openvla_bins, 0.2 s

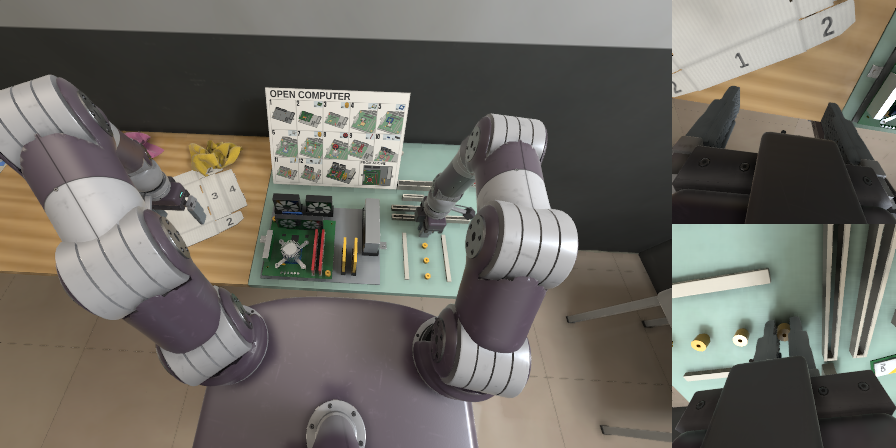R 270 21 898, 0 49 87, 2 -87 49, 15. L -402 -19 759, 0 48 88, 100 5 -2, 94. Base. Camera 808, 0 -48 -88

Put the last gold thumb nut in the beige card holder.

128 129 128 128 128 128 1 128 128 128 128 128 128 255 128 128 128
